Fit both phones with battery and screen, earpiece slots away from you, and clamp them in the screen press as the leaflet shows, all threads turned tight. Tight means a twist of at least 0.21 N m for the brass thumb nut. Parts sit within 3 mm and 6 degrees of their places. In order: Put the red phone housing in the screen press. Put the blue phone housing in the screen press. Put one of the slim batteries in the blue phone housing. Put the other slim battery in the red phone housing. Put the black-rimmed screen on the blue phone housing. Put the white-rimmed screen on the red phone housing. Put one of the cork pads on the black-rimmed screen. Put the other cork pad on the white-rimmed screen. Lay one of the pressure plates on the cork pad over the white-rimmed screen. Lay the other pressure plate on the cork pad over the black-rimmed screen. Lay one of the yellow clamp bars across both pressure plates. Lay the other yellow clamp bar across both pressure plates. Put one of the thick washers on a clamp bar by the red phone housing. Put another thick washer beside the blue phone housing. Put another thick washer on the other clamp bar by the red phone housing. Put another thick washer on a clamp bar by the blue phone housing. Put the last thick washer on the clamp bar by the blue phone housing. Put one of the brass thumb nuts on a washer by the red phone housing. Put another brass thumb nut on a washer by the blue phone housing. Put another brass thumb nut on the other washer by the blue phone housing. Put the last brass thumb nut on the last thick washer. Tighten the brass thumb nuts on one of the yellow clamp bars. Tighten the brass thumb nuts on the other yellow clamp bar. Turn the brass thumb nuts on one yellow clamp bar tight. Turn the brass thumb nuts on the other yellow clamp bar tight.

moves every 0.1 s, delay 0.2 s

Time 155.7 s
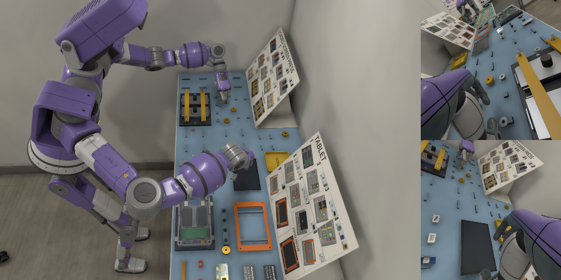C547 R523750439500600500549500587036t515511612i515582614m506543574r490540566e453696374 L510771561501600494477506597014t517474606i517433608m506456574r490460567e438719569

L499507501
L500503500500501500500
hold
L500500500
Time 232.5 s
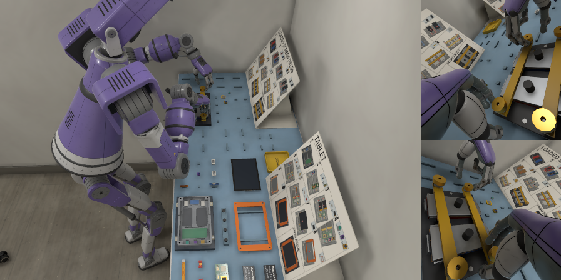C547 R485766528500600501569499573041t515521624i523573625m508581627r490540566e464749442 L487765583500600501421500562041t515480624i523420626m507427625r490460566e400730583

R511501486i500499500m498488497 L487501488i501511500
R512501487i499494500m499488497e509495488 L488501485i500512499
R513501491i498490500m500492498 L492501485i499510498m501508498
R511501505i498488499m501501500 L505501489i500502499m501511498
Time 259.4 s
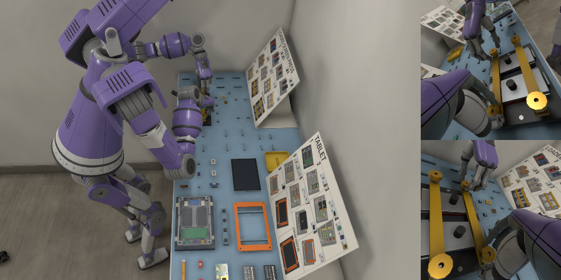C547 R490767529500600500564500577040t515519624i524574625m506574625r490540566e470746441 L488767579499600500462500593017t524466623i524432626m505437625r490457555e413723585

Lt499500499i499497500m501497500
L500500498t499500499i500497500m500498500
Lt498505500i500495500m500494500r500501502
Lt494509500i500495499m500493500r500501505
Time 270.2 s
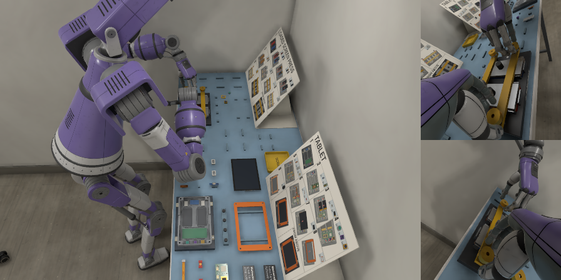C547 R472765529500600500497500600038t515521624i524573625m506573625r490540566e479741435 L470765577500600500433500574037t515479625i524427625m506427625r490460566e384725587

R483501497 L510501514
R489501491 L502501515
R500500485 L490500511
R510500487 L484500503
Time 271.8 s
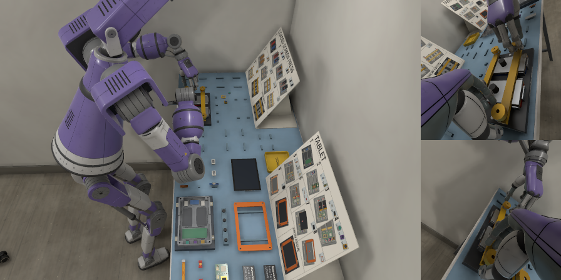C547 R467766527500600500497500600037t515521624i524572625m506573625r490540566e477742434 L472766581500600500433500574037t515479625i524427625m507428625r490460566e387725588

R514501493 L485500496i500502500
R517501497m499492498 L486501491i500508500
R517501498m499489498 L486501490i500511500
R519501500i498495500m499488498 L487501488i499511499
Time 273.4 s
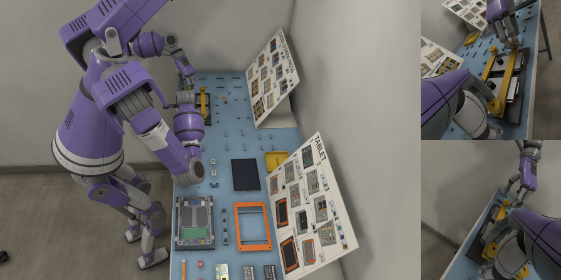C547 R471765525499600501496499600044t515521624i526578625m507581627r490540566e479740430 L467765580501600500433501574043t515479624i524419626m506423626r490460566e381724588

R516502504i497490500m500491498 L490501487i499509499m501508499
R505501511i498488499m501500500 L503501488i499501500m501510498
R491500516i498490499m500503501 L517501493i500497501m500509498
R477500510m500504501 L524500508i500496500m500503499
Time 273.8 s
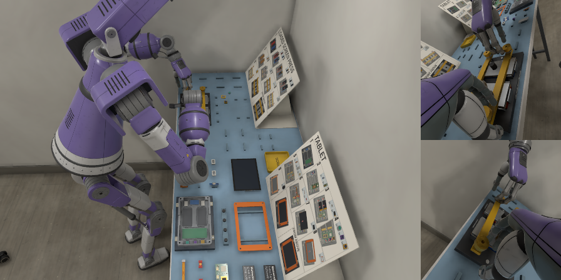C547 R476766527500600500497500600036t515520624i523573625m506569624r490540566e481740432 L464766575500600500433500574035t515479624i524431625m507427626r490460566e379724587

R471500499i500501500 L522500520i500497500m500498500
R481500488i501504501 L506499521
R497500484m500501500 L491500513
R510500487 L484500503
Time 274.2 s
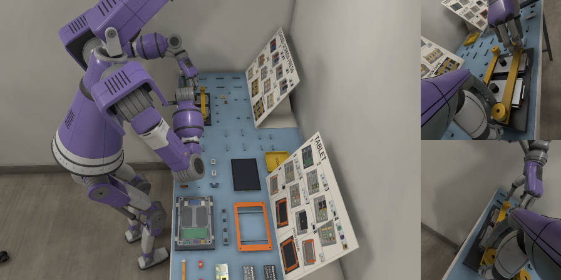C547 R467766527500600500497500600036t515521624i523571625m506573625r490540566e477742434 L472766581500600500433500574037t515479625i524427625m507428625r490460566e387725588

R514501493 L486500495
R517501497m499491499 L485501491i501507500
R518501498i500499499m499488498 L486501490i501511499
R519501500i499494499m499488497 L487501488i500512499
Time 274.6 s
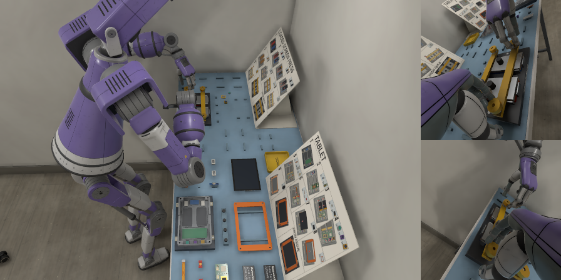C547 R471766525499600501496499600044t515521624i525578626m507581627r490540566e479740430 L467765580501600500433501574043t515479624i524419626m506423626r490460566e381724588

R516501504i498490498m500491497 L490502487i499509499m501508499
R505501511i497488499m500500499 L503501489i499500500m500510499
R492500516i498490499m500503501 L517500493i500497500m500509499
R477500510i499494499m500504502 L525499507i500496500m500503499
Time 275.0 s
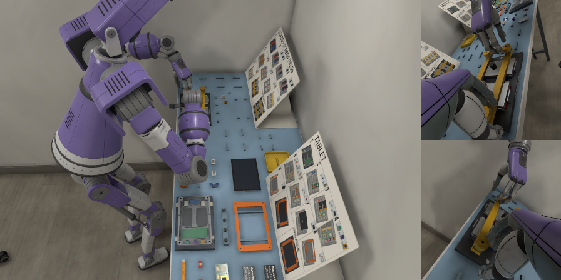C547 R476766527500600500497500600036t515520624i524573625m506569624r490540566e481740432 L464766575500600500433500574036t515479624i524431625m507426625r490460566e378724587

R471500499i500501500 L522500520m500498500
R481501488i501504501 L506500521
R497500484 L491500514
R509500487 L484500503
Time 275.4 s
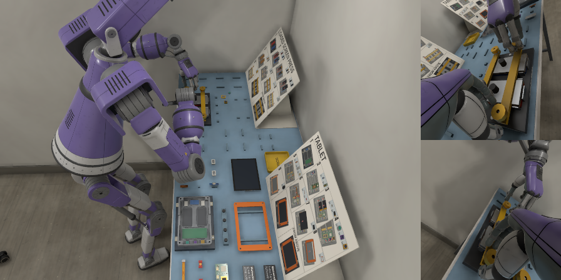C547 R467766527500600500497500600036t515521624i523571625m506573626r490540566e477742434 L472766581500600500433500574037t515479625i524427625m507428625r490460566e387725588

R514500493 L485500495
R517501497m499491498 L486501491i501508500
R518501498m499488497 L486501491i500510500
R519501500m499488497 L487501488i500511499
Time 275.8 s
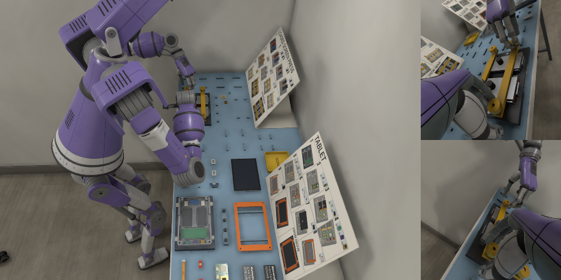C547 R471766525499600501496499600044t515521624i525578626m507581627r490540566e479740430 L467766580501600500433501574043t515479624i524420626m506423626r490460566e381723588

R517501504i497490499m500491497 L490501486i499509499m501508499
R505501511i497488498m501500500 L503501488i500502499m501510498
R491501516i498490498m500503501 L517500493i500497500m500509498
R477500511m500504502 L525500508m500502500
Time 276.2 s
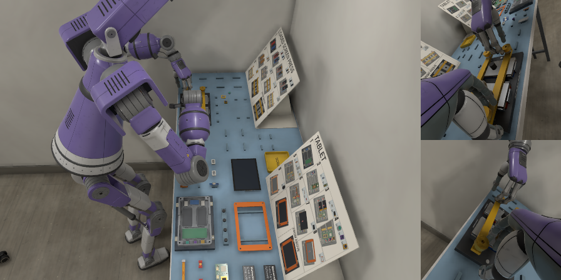C547 R476766526500600500497500600036t515520624i523573625m506569624r490540566e481739432 L464766575500600500433500574036t515479624i524431625m507427625r490460566e378724587

R471500499i501501501 L522500520m500498501
R482500488i501504501 L506500521
R497500483 L491500513
R509500487 L484500503
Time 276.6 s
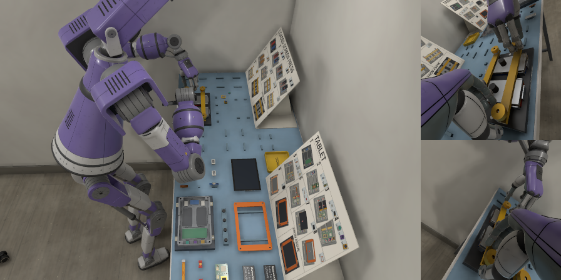C547 R467766527500600500497500600036t515521624i523571625m506573626r490540566e477742434 L472766581500600500433500574037t515479625i524427625m507428625r490460566e387725588

R514501493 L485500496i500502500
R517501497m499491498 L486501491i500508500
R518501498m499488497 L486501490i500511500
R519501501i499494500m499488497 L486501488i500512499m500504499
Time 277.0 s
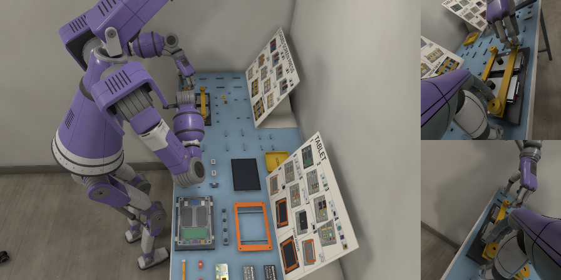C547 R471766525499600501496499600044t515521624i525578626m507581627r490540566e479740430 L467766580501600500433501574043t515479624i524419626m506423626r490460566e381723588

R517501504i498490499m499491497 L490501487i499509499m500508498
R505501511i498488499m500499500 L504501489i500501500m500510498
R493501516i498490499m500503501 L516500492i500497500m500509498
R486500512m501504502 L518500500i500496500
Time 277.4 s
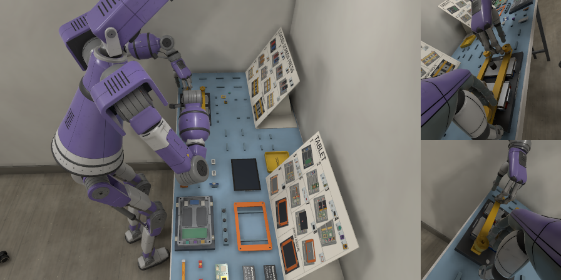C547 R476766527500600500497500600036t515520624i524573625m506569624r490540566e481739432 L464766575500600500433500574036t515479624i523431625m506426625r490460566e378724587

R487500503i500501500 L512500506m500499500
R492500497i501504500 L504500506m500497501
hold
hold
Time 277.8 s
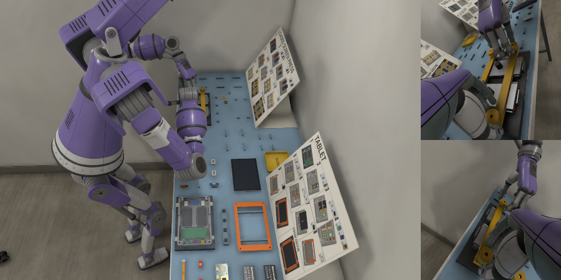C547 R471766529500600500497500600036t515521624i523571625m507573625r490540566e479741435 L470766577500600500433500574036t515479625i524427625m506428625r490460566e384725587

hold
R490500499 L507500508
R483500496 L512499515
R488500490 L504499515
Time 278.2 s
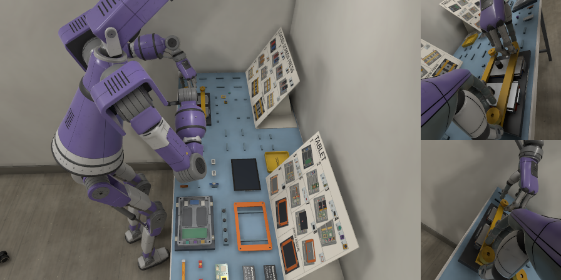C547 R470766529500600500497500600037t515521624i524573625m507573625r490540566e479741435 L470766578500600500433500574037t515479625i524427625m506427625r490460566e385725587

R500500485 L490500511
R510500488 L484500503
R514500494m499496499 L485500496
R517501497m498491498 L486501491i501507500
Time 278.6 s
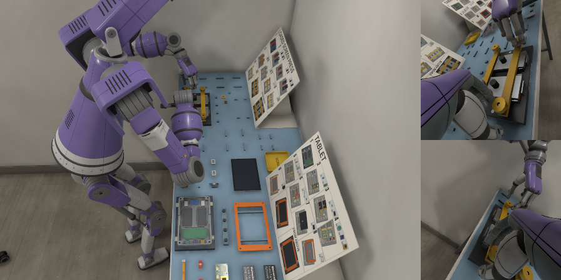C547 R468766525499600501497499600041t515521624i524573625m508581627r490540566e478741430 L469766582500600500433500574040t515479625i523421626m506427625r490460566e384724588

R517501498m498488497 L487501491i501510499
R519501500m499488497 L487501488i500511499
R517501504i497490500m500491498 L490501487i499509499m501507499e491503496
R506501511500500499500i497488499m500499500 L503501488i499502500m501510498
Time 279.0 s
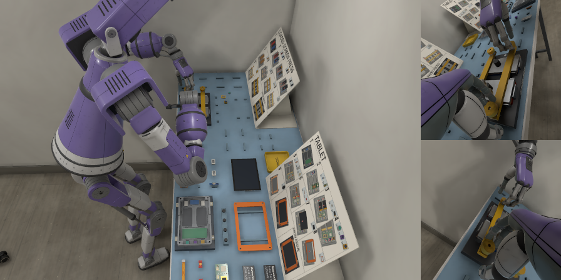C547 R474766525499600501497499600041t515520624i525582626m506572624r490540566e481739430 L465766578500600500433500574041t515479624i524427625m505419627r490460566e379723588

R491500516i498490499m501503501 L517501493i500498500m501509497
R477500510i500498500e494507513 L524500507i500497500m501503499
R471500499i501502501m500503501e490507502 L522500520i500497500m500499500
R481500488i501503501e493503490 L506499521m500497501
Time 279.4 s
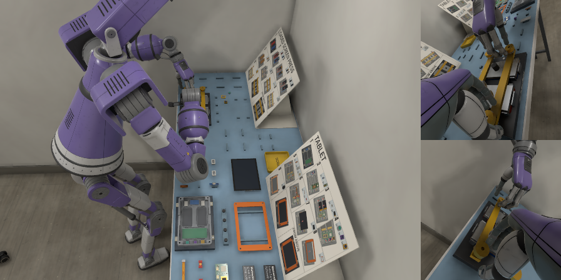C547 R472766529500600500496500600035t515520624i523570625m506572625r490540566e480741435 L470766576500600500433500574035t515479625i524428625m507429624r490460566e384726587

R497500483i501502500 L491499513
R509501487 L484501503
R514501493i500501500 L486500496
R517501498m499491498 L486501491i501508500
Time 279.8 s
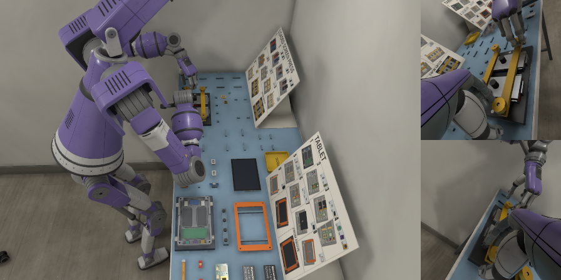C547 R468766525500600501496499600041t515521624i524572625m507581627r490540566e479741430 L469766582500600500433500574041t515479625i523420626m507427625r490460566e384724588

R518501498499501500500m499488498 L486501490i501511499
R519502500i498495499m500488498 L487501488i500512499
R516502504i498490499m500491498 L490501487i499509499m500508499
R505500512i498487499m500499500 L504501488i500501500m500510498
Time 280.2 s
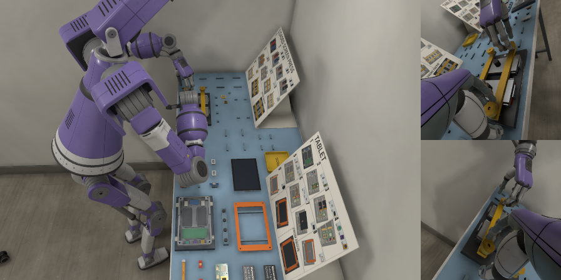C547 R474766525500600501496499600041t515520624i525582626m506572625r490540566e482739429 L465766578500600500433500574041t515479624i524428625m506419626r490460566e379724587

R492499517i499489499m500503501 L517501493i500497500m500509498
R477500510i499494499m500505501 L525500507i500496500m500504499
R471500498i500501500 L521499520m500499501
R480500488i501504500 L507499521m500497501
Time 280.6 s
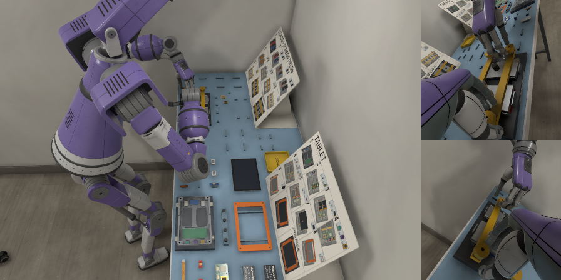C547 R472766529500600500497500600035t515520624i523568625m506572625r490540566e481740435 L469766576500600500433500574035t515479625i524428625m506430624r490460566e384726587

R497500483i501505501 L491500514
R510500487 L485500504
R514501493i500501500m500496499 L485500496i500502500
R517501498m499490499 L485501491i500507500
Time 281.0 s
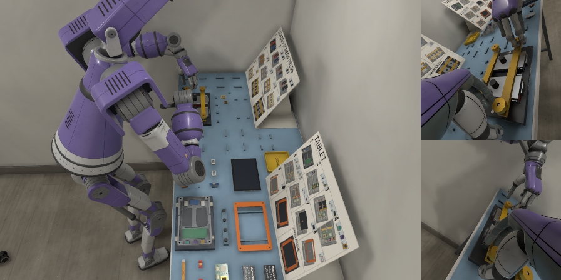C547 R468766525500600501497499600042t515521624i524573626m507581626r490540566e479741430 L469766582500600500433500574040t515479625i523421625m506427625r490460566e384724588

R518501499m499488498 L486501490i500510500
R519501500m499487498 L487501488i500511499
R517501503i497490499m500491498 L490501486i500510499m501508499
R506500511i497488499m500499500 L503501488i500503500m501510498
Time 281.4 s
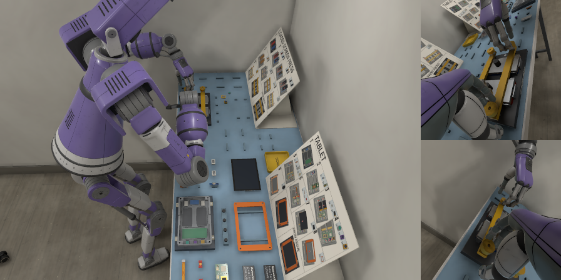C547 R474766525499600501496499600041t515520624i526582626m506571625r490540566e482739429 L465766578500600500433500574041t515479624i524427626m506419627r490460566e379724588

R493500517i498489499m500504501 L516501492i500498500m500509498
R486500512 L518500500i500496500m500503499
R487500503i501501500 L511499506m500498500
R492500498i501504501 L504499507
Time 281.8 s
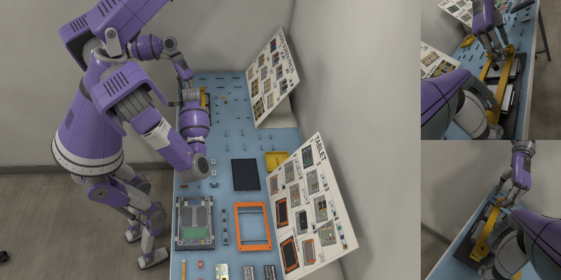C547 R473766530500600500497500600035t515520624i522569625m506572625r490540566e481740435 L469766575500600500433500574035t515479625i524428625m506430625r490460566e383726587

R497500498
hold
hold
R500501500t500499500i500501500m500501500 L500502500t500501500i500499500m500499500
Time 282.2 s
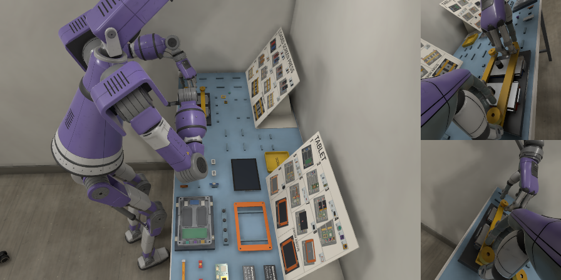C547 R471766529500600500497500600037t515521624i523573626m506573626r490540566e481741434 L470766577500600500433500574037t515479625i524427625m506427625r490460566e384725587

R500503500500498500500t500501500i500500499m501500500 L500503499500497500500t501500500i500501500m500500501
R500503500500488500500t500501500 L500503499501479500500i500501500
R500501500500477500500 L500501500501458500500m500501500
R500500500500471500500 L500500500500447500500e470512481
R500500500500471500500i500500501m499500500 L500499500500448499500
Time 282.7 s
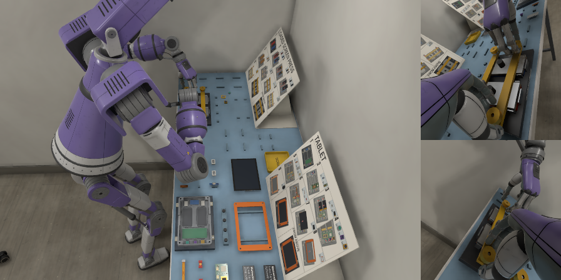C547 R471767529500600500486500599037t515521624i523573625m507573626r490540566e484738434 L470767577499600501420499560037t515479625i524428625m507427626r490460566e379726585

R501499500500481500500t500499500 L501499500500465498500t499500500
L500500500500485499500
R500500500
hold
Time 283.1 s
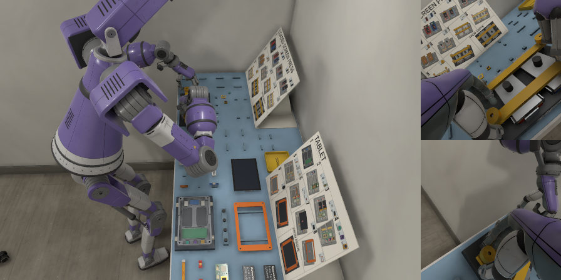C547 R471767529500600501455500589037t515521624i523573626m506573626r490540566e489734437 L470766577500600500400500506037t515479624i524428625m506427625r490460566e373731578

hold
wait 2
L500501499
hold
hold
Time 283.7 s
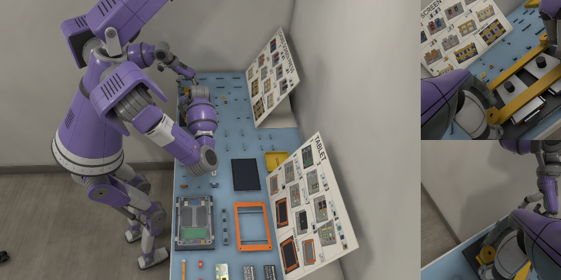C547 R471767529500600500455500589037t515520624i523573626m506573626r490540566e489734437 L470767577500600500400500506037t515479624i524428625m506427625r490460566e373731578

hold
R501500497500499500500t500506500i500493500m500494500 L497499501t500494500i500505500m500505500
R502500494t500511500i500488500m500488500 L494499502t500488500i500510500m500511500
Rt500512500i500493500m500489500 L495499502t500491500m500509500
Rt500504500i500498499m500500499 Lt501491498i499503499m500504499r500500499
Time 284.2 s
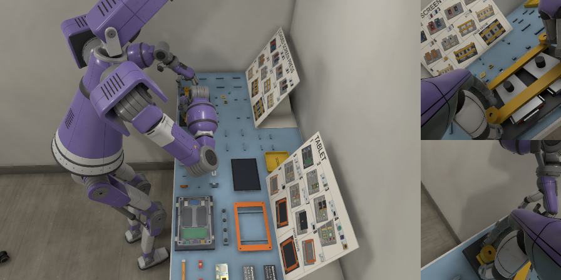C547 R472767528500600501455499589028t515526624i524569626m506568626r490540566e490734436 L469767577500600500400500505027t515474625i524432625m507432625r490460566e372731578

R500501497499500500500t500504500 Lt502482493i498509497m499510495r500500497
Rt501509497i499487497m500490496r500500499 Lt504470486i497516494m499516492
Rt502522491i498480495m500483494r500500497 Lt504469486i497518494m499517492r500500497
Rt504532484i496474492m499477491 Lt503469486i497520493m499519492r500500497
